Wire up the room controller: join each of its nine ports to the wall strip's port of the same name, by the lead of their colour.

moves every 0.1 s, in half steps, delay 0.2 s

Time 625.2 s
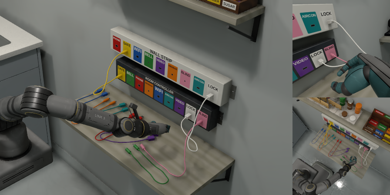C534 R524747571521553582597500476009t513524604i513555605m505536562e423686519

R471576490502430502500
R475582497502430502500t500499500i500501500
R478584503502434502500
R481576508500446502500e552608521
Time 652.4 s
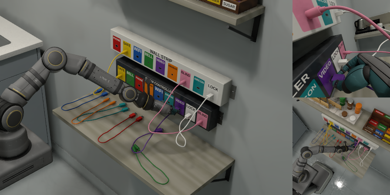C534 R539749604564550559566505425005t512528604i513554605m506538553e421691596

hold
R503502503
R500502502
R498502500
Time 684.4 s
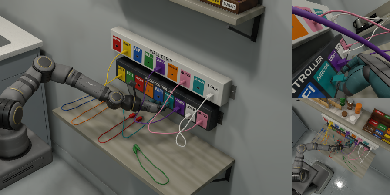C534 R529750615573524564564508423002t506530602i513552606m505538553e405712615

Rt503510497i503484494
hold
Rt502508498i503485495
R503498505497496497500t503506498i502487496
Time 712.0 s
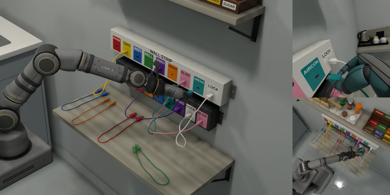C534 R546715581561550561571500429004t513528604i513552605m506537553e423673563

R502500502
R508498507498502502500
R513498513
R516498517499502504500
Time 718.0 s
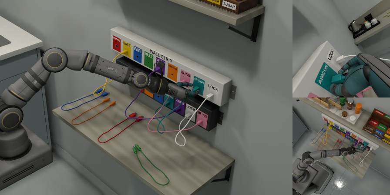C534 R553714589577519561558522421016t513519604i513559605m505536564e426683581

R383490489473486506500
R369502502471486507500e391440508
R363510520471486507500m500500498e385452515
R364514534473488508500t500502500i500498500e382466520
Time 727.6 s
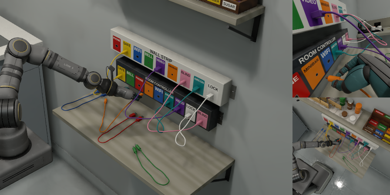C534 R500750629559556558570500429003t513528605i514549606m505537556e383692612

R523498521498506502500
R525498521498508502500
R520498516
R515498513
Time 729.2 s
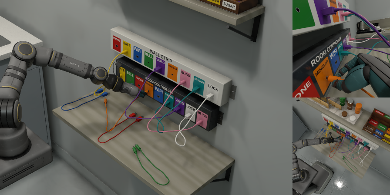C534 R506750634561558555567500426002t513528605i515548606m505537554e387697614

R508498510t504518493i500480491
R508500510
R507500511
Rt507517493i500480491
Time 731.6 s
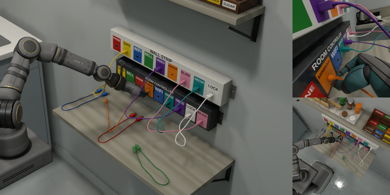C534 R507750636555557560566514426004t515528604i513551607m505537553e393689609

Rt499492500i500510498m500500502
R499496496i500510498m500499506
R491486488t498496500i499506499
R478474476498498498500i500501500m500500505
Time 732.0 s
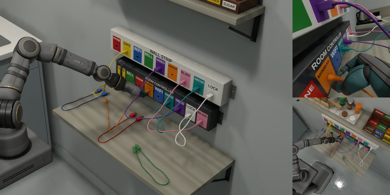C534 R507750636555557560566514426011t514523604i513556605m505537554e393689610

R451472456495494495500m500500504
R426482436494492491500m500500502
R403506423493486489500m500500502e415472478
R392530422493480487500e416486484
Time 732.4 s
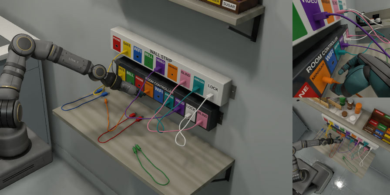C534 R501746630555557561568511428015t513520604i513559605m505536561e389685607

R393558436495470487500e439502493
R400576455497462488500t500501500i500498500m500500501e469516509
R416586484502450489500t500503500e506532525
R429586514505442493500t501509498i501491498m500500499e533546538
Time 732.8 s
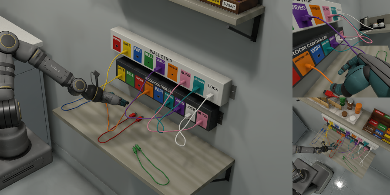C534 R483752618551555566578503438015t513520604i513559605m505536562e375682604

R446578541505436497500t500501500i500499500m500501500e552558542
R454568559506432499500t500507498i500493498m500500499e558562538
R464554576504430501500t499496501i499503501m500500501e560560530
R472542588504430501500e551554526
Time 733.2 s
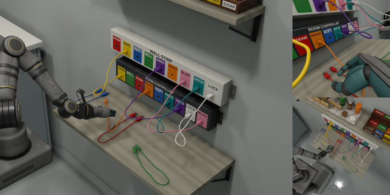C534 R470766621528552581595499468008t513525603i514554604m505537562e378689610

R481528600502436502500e543544517
R488520603500444500500e533536511
R496512593498458500500e520526508
R500506574498472500500
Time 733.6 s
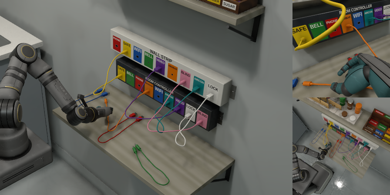C534 R463774637493551586600500508011t512522604i513556605m505536562e387699615

R501502543498484500500
R502500520
hold
hold
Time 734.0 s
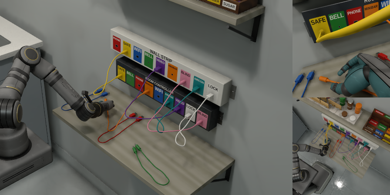C534 R462775649479552583597500525012t512522604i513556605m505536562e389702616

hold
R502502508500504500500
R502506518500506500500
R501512533502510500500
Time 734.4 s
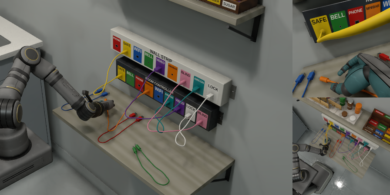C534 R462775649478552583597500525012t512522604i513556605m505536562e390703616

R501516543502512500500
R501522549500512500500
R499524549500510500500e481518506
R499524541
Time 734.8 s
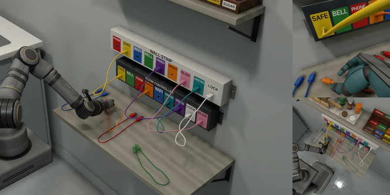C534 R463777655483551584598500519012t512522604i513556605m505536562e388703616

R498520529500504500500
R499514515
R501510506
R502506502
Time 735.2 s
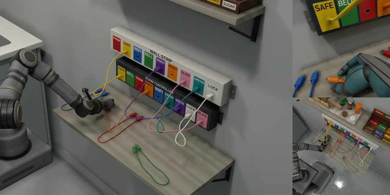C534 R462782662487551585599500516012t512522604i513556605m505536562e386706617

hold
Ri500501500
Rt499503500i500498500
Rt499505500i500496500
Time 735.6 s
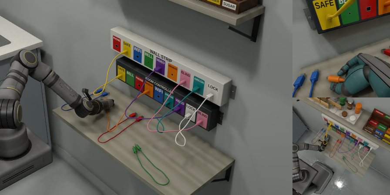C534 R462782663487551585599500515012t514522604i513556605m505536562e386707617

hold
R500502500t499505500i500496500
Rt499505500i500496500
Ri500495500
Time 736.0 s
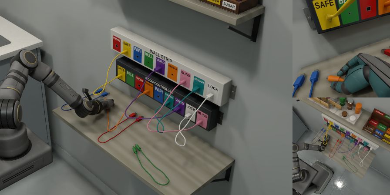C534 R462782663487551585599500515007t514525605i513553605m505536562e386707617

Rt499505500i500495500
R500502500500500500500t499502499i500498499
Rt499506498i500494498m500500499
Rt500509496i501490496m500500497
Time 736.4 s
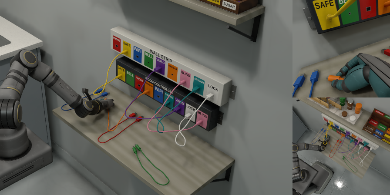C534 R462782663487551585599500515003t514528605i513551606m505536562e386707618

Rt500511496i502489496
Ri502489496m500500497
Rm500500497
hold
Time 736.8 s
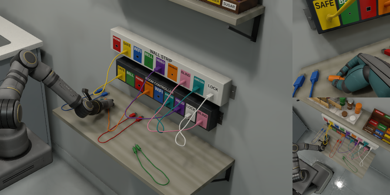C534 R462783663487551585599500515001t514530604i513550605m506537560e386707618

Rm500500497
hold
hold
R501492487m500500498
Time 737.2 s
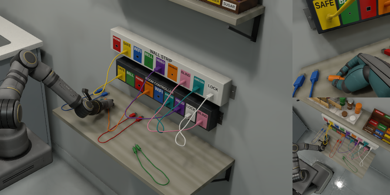C534 R462783663487551585599500515001t514530604i514550605m506537557e386707618

R502482471500502500500
R500472445500504500500t500508498i501491497m500500498e490474494
R497468423500508500500t500505499i501494498m500501498e488472492
R495470405500514500500t500504499i500495499m500501500e486468491
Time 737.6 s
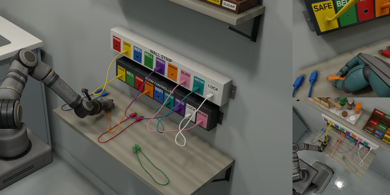C534 R462781660488551585599500515001t513530604i513550605m506537555e386706617

R499474394500522500500i501495499m500500501e488470490
R504476390500530500500t501507498i501494498e488470490
R511474391500536500500t501508498i501492498e487470489
R516466396500542500500t501509497i501491497m500500499e482462484
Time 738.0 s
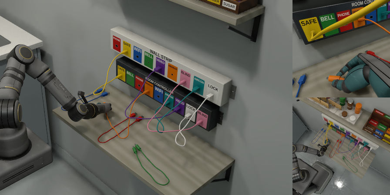C534 R462776643496551586600500505003t513529604i513550605m506537554e384701616

R521460403500546500500t501510497m500501499e477456479
R526448414500550500500t501510497i502489496e471446472
R530440424498550500500m500501499e463440463
R533426435498550500500e455436455
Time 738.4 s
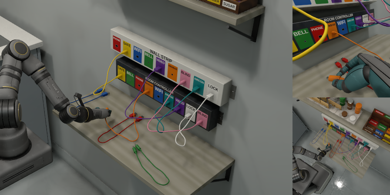C534 R466770625518551584598499479002t513529604i513550605m506538554e381695613

R535418445498548502500e449438448
R533408456498546502500
R531402464498540502500
R531396475498534500500
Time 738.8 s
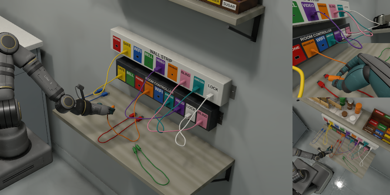C534 R472756613542552574587500451002t513529604i513550605m506538553e374683605

R534392480498528500500
R543394480498522500500
R551396478500516500500
R562404476500512500500
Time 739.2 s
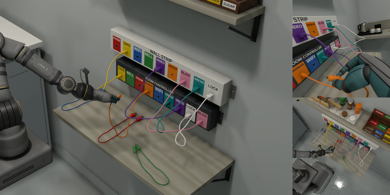C534 R478738608556554563575500434002t513529604i513550605m506538553e365675595

R574414473500508500500
R587430475
R597444476
R608460480502502498500t501507498i501493498
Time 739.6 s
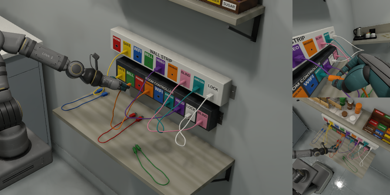C534 R490721604559554559571500429002t513529604i513550605m506538553e369669588

R611472485t501509497i501492497
R608488498t501510497i501491497
R599496513t501511496i502490496
R580504521
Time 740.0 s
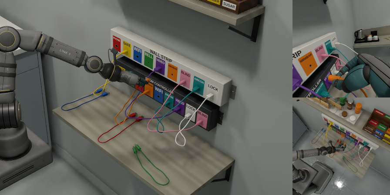C534 R508715601560554559570500428002t514529604i513550605m506538553e385665584

R557506524
R531506518502498500500t501510497
R512504510t501508497i501491497
Rt500505499i500494499
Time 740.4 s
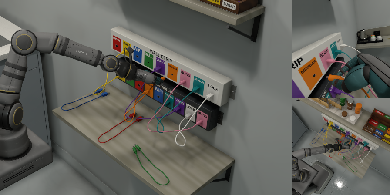C534 R522715605561554559570500428002t514530604i514550605m506538553e399668585

Rt500504499i500496499m500499501
Rm500499502
hold
Rm500500502
